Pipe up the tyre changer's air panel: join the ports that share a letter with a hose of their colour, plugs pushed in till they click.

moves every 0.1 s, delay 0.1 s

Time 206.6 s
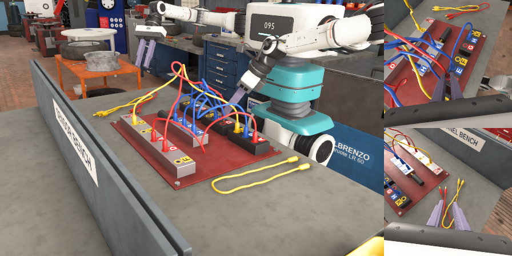C523 R447569579478583448408500539030e511526670 L528590500451585520538500593013e607510432

L498504499
L499506499
L500508500
L500510500
L500512500
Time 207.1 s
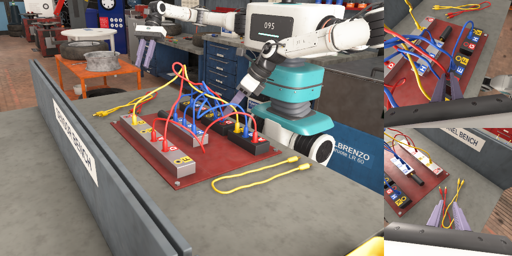C523 R447569579478583448408500539030e511526670 L528593500450584520537500593013e606512431

L502515500500500498500
L503518500500500496500
L505521500500499495500
L506523500499499494500
hold
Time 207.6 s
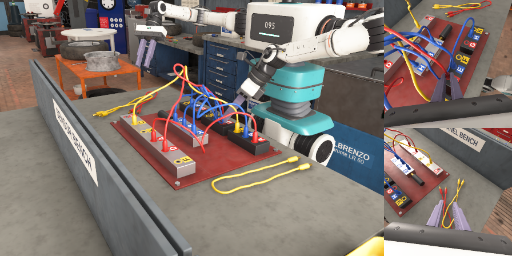C523 R448568580478582448408500539030e511526670 L528596500449584520537500593013e606515431

L505517500
L503509500500500496500e494497502
L501500500500500498500
L500498500500500499500
hold
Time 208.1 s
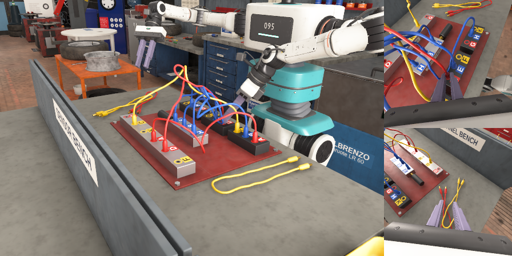C523 R447569579478583448408500539030e511526670 L528596500450584520537500593013e606514431

hold
hold
L500498500500500500512
hold
hold
hold
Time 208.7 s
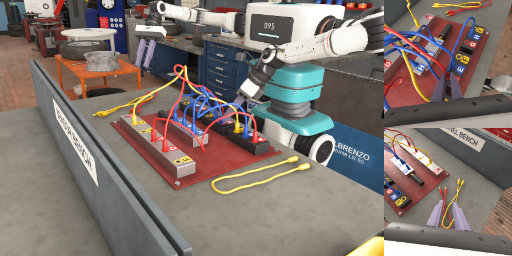C523 R447568579478583448408500539030e511526670 L527595500450584520537500593025e606513431

R500501500500499500500 L501500500
R498501498503495499500 L503495499
R497502495506491498500 L506488498
R494503492510484498500 L510478495
R491505491514477498500 L514468493500500500505
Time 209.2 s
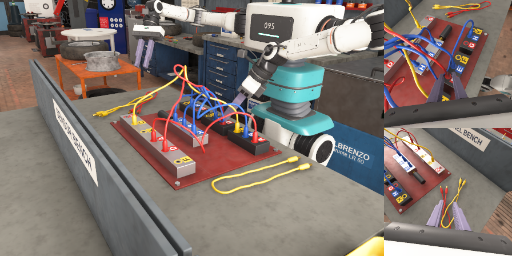C523 R446569578485586451404500530030e504526664 L529592499450584520537500593025e611511431

R490506490516475498500 L518458492
R490507490516475499500 L521453492500500499500e540482503
R489509491516475501500 L523449491
R488509492516474503500 L523448490499501499500
R488509492516474505500 L524455485
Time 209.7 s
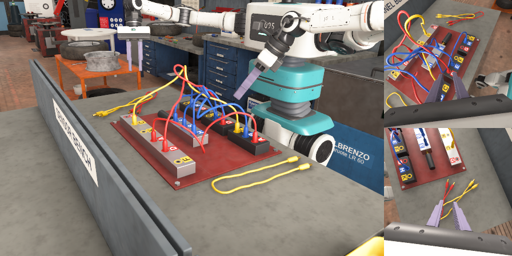C523 R441573573504597476402500482030e487523640 L540567495450584520537500593030e632504432

R487510492515475507500 L526465478500500498500
R486510492515475508500e491494469 L528485465
R485510492514475509500e493492472 L529503455499500498500
R485509491513474510500 L530514450499500498500
R484510492512474511500 L530518450
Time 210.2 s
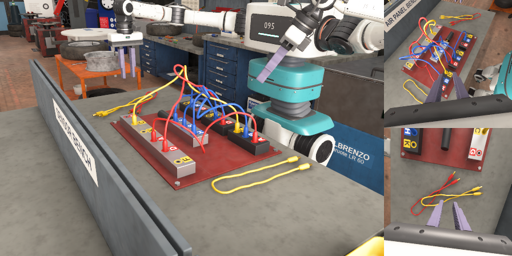C523 R433578569496600505422500437030e482520623 L555557477452585519538500593030e657522437

R484510491510475513500 L530520450499500498500
R484511490509475514500 L530521450499499497500
R483510489507474514500 L529519451499499497500e521526518
R483511488506474514500 L527516454e514522515
R484511488505475515500 L524511460498500498500
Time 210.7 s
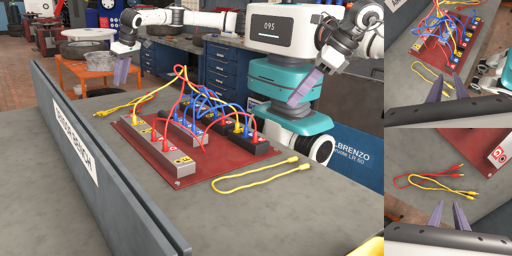C523 R424584563466593513462499408030e481522621 L571566451454586520538499593030e671539447

R485510487503475516500 L519507468
R485510486502474516500 L513504478
R485510485500474516500 L508502487
R485511485498475516500 L503501493499499499500
R486510484497475516500
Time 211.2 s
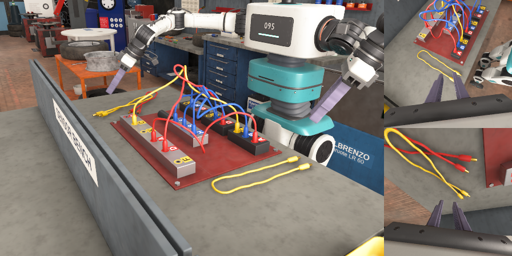C523 R416589555438578493510499400030e484527631 L579569439455587519538500593030e674541450

R488510484496474516500
R489509483494474515500
R490509484492475514500
R490509485492476513500
R492508487492479511500
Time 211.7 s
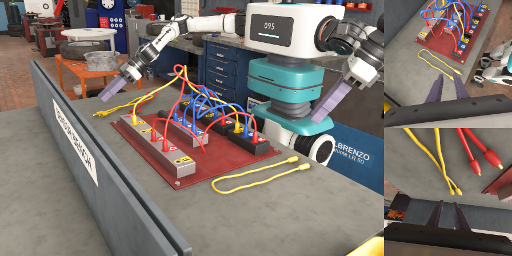C523 R410595546431556454555500416030e488534642 L579569439455588518537500593030e674540449

R495506490493483508500
R497504494495489505500
R498502496497493503500
hold
hold
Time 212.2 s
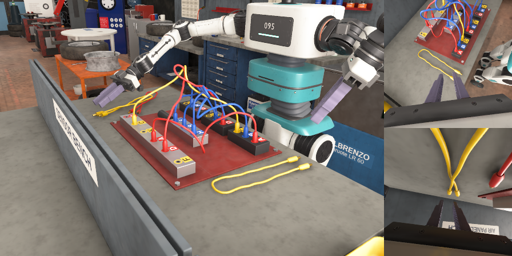C523 R408598542438544434573500432030e490539643 L579569439455588518537500593030e674540449

hold
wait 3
R499500499
hold
hold
hold
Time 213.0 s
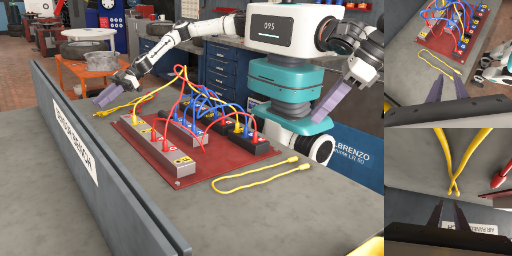C523 R407598542439543434573500432030e489540643 L579569439455588518537500593030e673540449

R493504497500500500506
R487510494
R488518493
R492521496
R497515498501500500500
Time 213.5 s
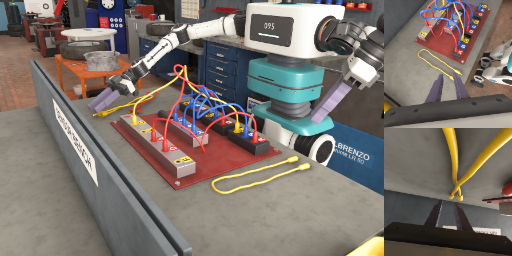C523 R403603539439543434573500432036e488542638 L579569439455588518537500593030e674540449

R501507497
R507502494
R511499491
R507490495
R504484501500500500494
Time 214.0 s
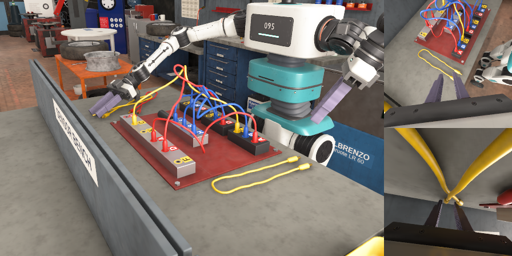C523 R406604537439544434573500432036e488545637 L579569439455588518537500593030e674540449

R504485511
R507491518
R506496514
R503498507
R501500502
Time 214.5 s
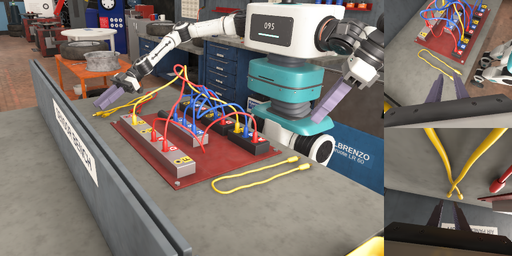C523 R408600543439544434573501432030e490541643 L579569439455588518537500593030e674540449

hold
hold
R500500500
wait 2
R500504501500500500493
R499508501500501500500
R499513501500502499500
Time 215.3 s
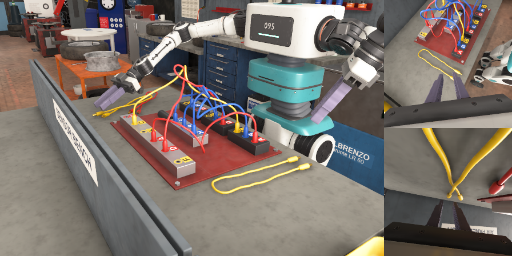C523 R408601543439544434573500432030e490541643 L579569439455588518537500593030e674540449

R499515502500502500500
R499512501500502500500
R499508501
R499503501
hold
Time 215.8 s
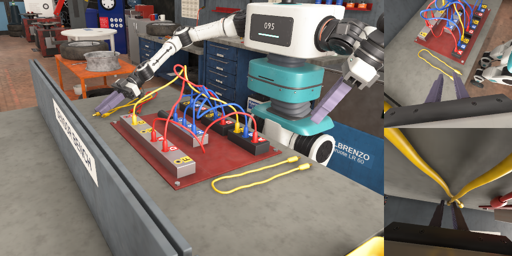C523 R407607544437544436571500430023e491546642 L579569439455588518537500593030e674540449

hold
R501501500500500500477
hold
hold
hold
hold
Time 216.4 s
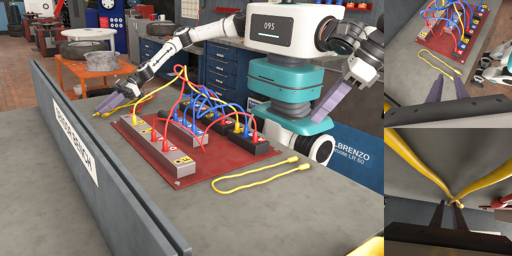C523 R408607543437544436571500430014e491547642 L579569439455588518537500593030e674540449

L500500500
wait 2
R500486501501504499500
R500472502502509497500
R502469504504517494500
R505476506505523492500
